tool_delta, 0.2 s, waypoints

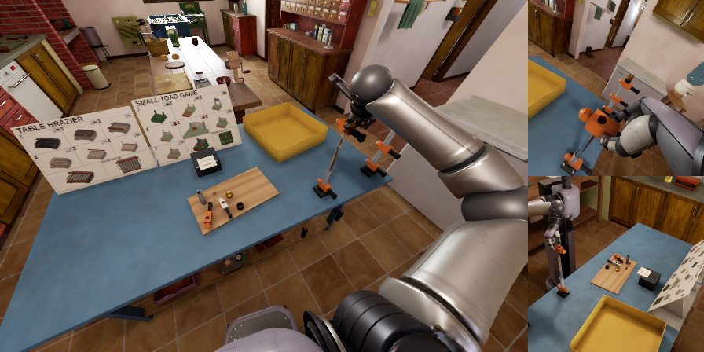R 262 302 461, -14 94 31, 91 0 41, 11, tips 13 22 104, 13 54 105, 5 38 53, -8 36 47. Base. Head -15 49. Camera 658, 0 75 66, 100 0 0

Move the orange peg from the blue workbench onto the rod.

R498507500500501500489t501511497i502490497m500499501r500499501 B500500500 E502498
